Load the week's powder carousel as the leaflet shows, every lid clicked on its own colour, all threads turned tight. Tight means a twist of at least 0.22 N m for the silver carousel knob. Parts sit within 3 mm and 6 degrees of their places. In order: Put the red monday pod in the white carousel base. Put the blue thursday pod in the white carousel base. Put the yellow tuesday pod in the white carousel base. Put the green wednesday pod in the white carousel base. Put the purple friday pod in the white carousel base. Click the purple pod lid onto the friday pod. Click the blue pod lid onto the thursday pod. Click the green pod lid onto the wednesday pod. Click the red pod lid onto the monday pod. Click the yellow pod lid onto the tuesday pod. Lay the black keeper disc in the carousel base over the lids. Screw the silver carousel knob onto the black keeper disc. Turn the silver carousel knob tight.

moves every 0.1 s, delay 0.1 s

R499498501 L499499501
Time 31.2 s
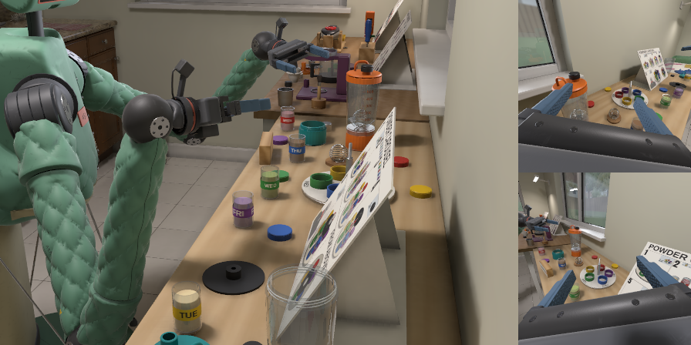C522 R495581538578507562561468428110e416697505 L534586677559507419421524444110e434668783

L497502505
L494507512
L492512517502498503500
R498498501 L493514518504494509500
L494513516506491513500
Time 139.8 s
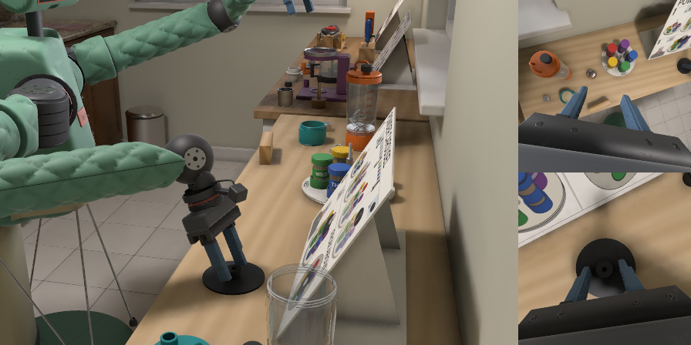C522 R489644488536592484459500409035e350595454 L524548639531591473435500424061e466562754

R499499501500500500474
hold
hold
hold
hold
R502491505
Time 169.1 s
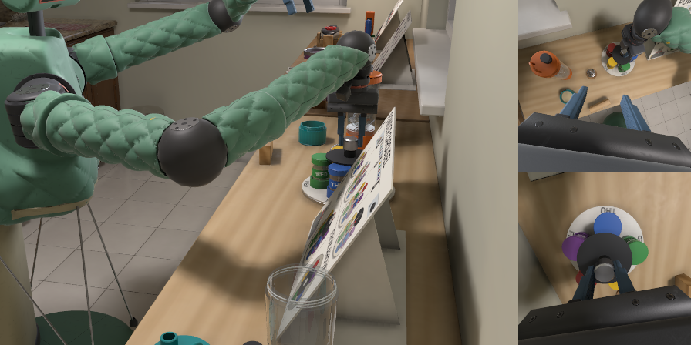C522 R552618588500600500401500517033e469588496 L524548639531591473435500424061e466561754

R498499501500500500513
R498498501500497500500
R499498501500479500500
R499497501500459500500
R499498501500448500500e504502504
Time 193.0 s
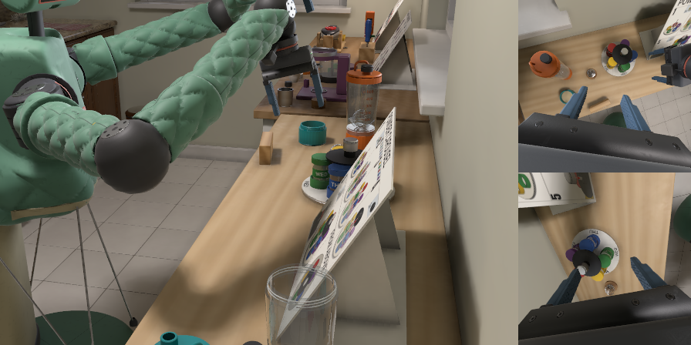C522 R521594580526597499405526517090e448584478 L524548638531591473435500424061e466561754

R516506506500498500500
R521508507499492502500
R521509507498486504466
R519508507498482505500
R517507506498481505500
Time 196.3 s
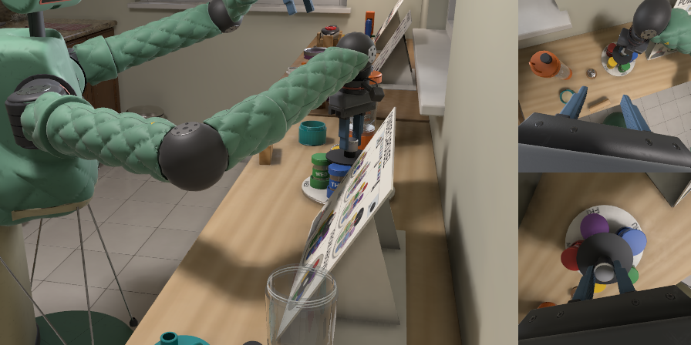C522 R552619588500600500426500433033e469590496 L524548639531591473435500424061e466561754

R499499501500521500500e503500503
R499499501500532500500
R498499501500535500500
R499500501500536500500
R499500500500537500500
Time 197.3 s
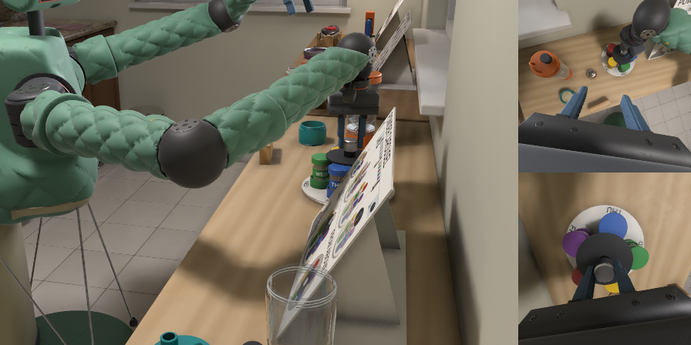C522 R552619588500600500400500501033e469588496 L524548639531591473435500424061e466561754

R498499501500501500517
hold
hold
hold
hold
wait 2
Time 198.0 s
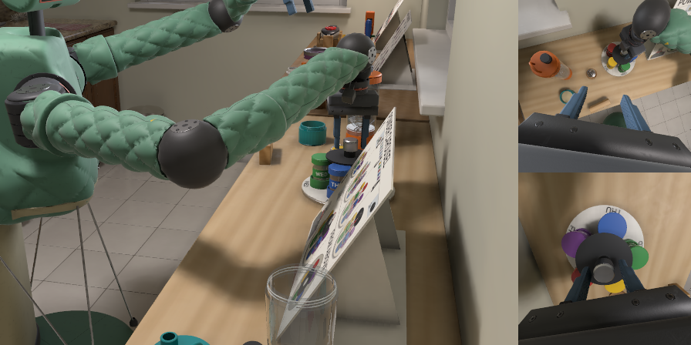C522 R552619588500600500400500502050e469589496 L524548639531591473435500424061e466561754

hold
R499490501
R498481500500500499540
R493468499500500496500
R486461497499500493500
R476460495499500491500
R467467493499500489500
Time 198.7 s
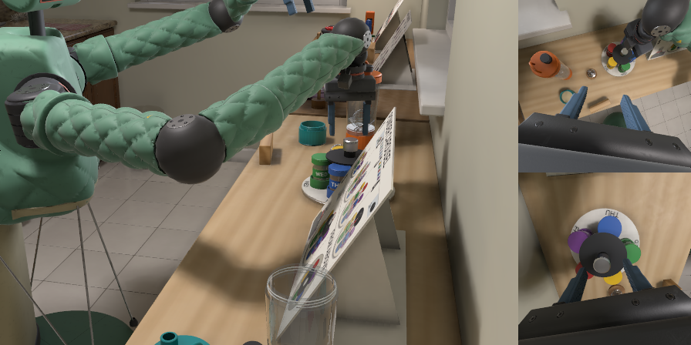C522 R549609587505600500400505502075e467585494 L525548639531591473435500424061e466561754

R461475490499500488500
R458481489499500489500e471500475
R459485490500500492500e473498479
R462488492500500495500e478501483
R472491495
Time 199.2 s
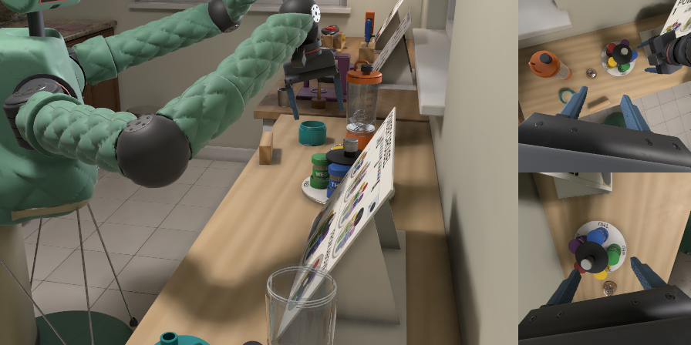C522 R531597582524597499403524502090e454583482 L524548638531591473435500424061e466562754

R481494497
R488496498
R492496499500500500500
hold
hold
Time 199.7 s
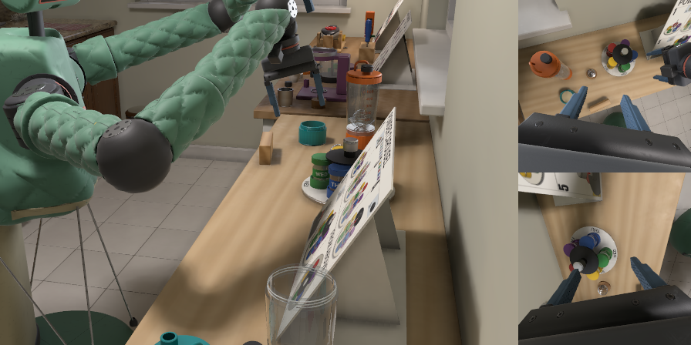C522 R521594580526597499403526502090e448584478 L525548639531591473435500424061e466562754

hold
hold
hold
hold
hold
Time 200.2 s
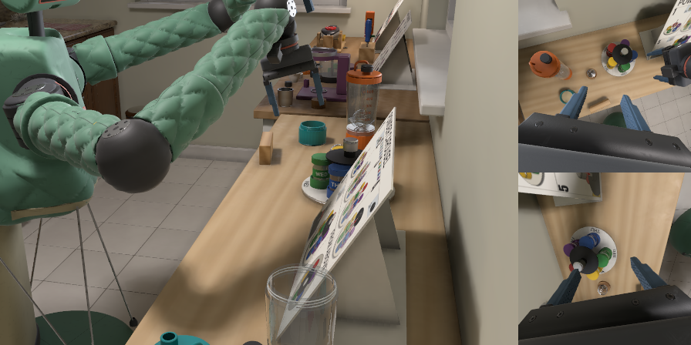C522 R521594580526597499403526502090e448583478 L524548639531591473435500424061e466561754

hold
hold
hold
hold
hold
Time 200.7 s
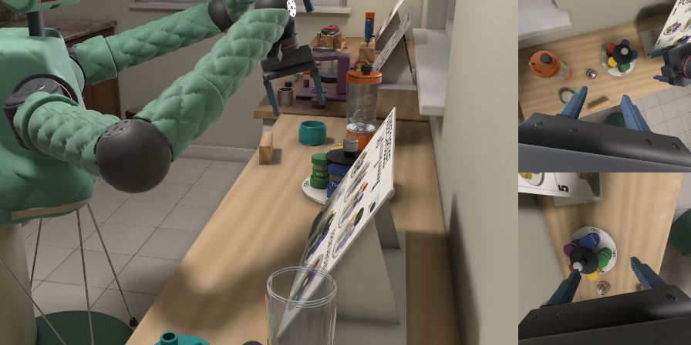C522 R521594580526597499403526502090e448583478 L524548639531591473435500424061e466561754

done
